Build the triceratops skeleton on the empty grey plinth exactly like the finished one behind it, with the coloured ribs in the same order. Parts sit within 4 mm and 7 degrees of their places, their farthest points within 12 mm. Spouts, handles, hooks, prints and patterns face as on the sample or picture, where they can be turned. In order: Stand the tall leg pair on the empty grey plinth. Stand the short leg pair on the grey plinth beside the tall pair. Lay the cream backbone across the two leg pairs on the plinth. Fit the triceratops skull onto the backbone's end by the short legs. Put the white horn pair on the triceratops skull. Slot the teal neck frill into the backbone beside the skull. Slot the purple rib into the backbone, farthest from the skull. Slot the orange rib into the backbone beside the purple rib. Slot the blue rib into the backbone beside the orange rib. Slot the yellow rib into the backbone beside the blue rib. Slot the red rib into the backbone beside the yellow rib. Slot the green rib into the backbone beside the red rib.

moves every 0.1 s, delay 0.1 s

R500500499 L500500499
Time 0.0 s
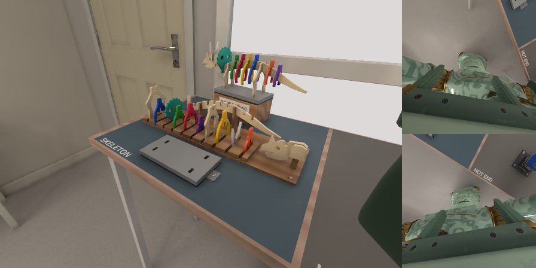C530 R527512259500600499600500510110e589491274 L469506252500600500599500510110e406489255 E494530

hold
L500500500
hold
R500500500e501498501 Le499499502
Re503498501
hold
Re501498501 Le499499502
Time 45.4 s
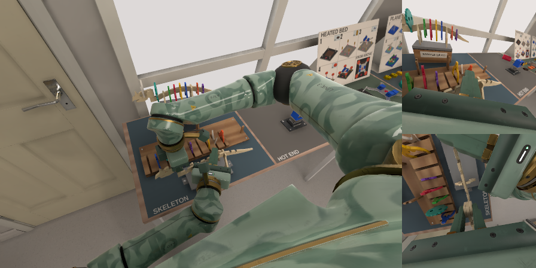C552 R482632318502600500540500408017e551563335 L513630335517517597598501483000e444607242 E472552

hold
hold
R501501500 L501502500
R501504500501501499500 L501505500
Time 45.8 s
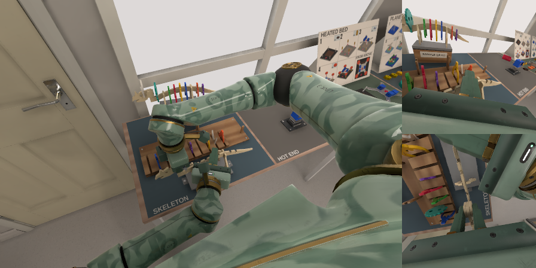C552 R482633319501600501540500408017e551564335 L513630335517517597598501483000e444607242 E472552

R500506500 L501506500
R500508500 L501506499
R500510500e500510496 L501507499
R501511500e500510496
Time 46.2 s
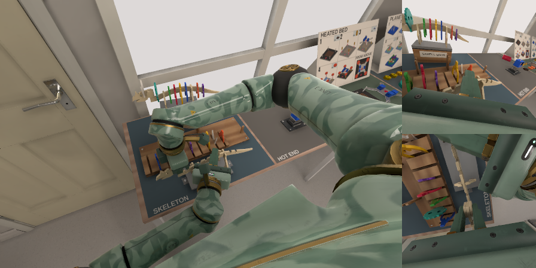C552 R483636319502600502539501408017e551565335 L514632335517516597598501483000e445607242 E472552

R501512500
R500512500
R500508500
hold
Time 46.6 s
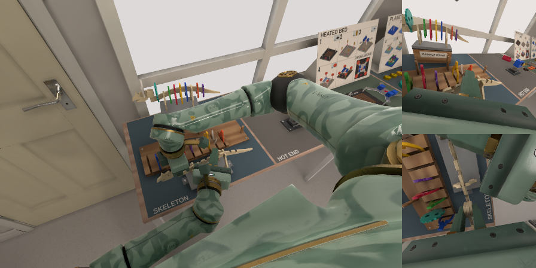C552 R482639319502600502539501408017e551569334 L513632336517515597599501483000e445607242 E472552

hold
R501503500
R500500500500500500513
R500499500
L501507500498501500500
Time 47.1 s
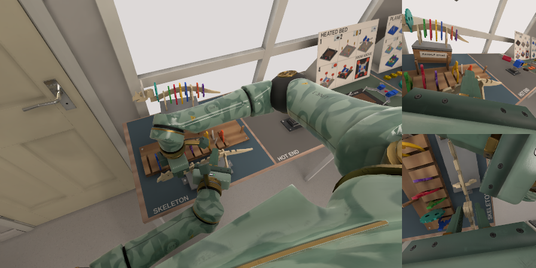C552 R482639319502600502539501408030e551568334 L514631335517515597599501483000e446607242 E472552

hold
R501498501
R501491501
R501483501500499500500
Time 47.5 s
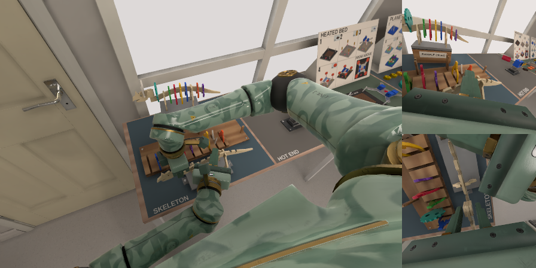C552 R482638319502600502539501408030e551568334 L514631335517515597598501482000e445607242 E472552

R501475501500493500500
R501471503500486500489
R507477511499482500500
R514487520499481500500
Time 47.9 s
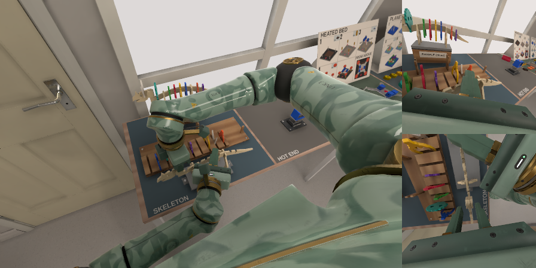C552 R483628319501600502551501414019e551562336 L514632336517515597598501482000e446607242 E472552

R519495525500480500500
R520498526500480500500
R519500527500480500500
R519501527500480500500
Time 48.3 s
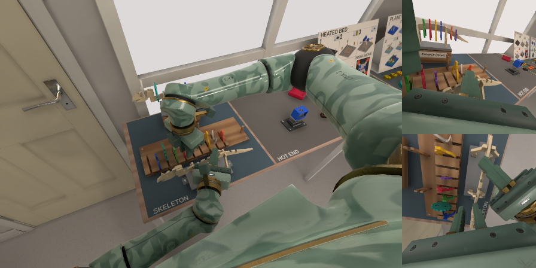C552 R490626329501600501573500432019e559556338 L514632335517515597598501482000e445607242 E472552

R519502527500480500500
R520502527500480499500
R519502527500480500500
R519503526500480500500
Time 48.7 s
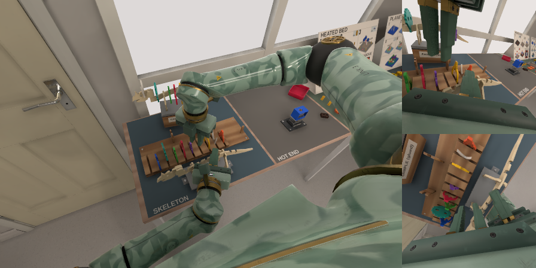C552 R498626341501600502590500456019e567552337 L514632335517515597598501482000e445607242 E472552

R519504526500481500500
R517503525500482500500
R515503521500484500500
R513504519500485500500
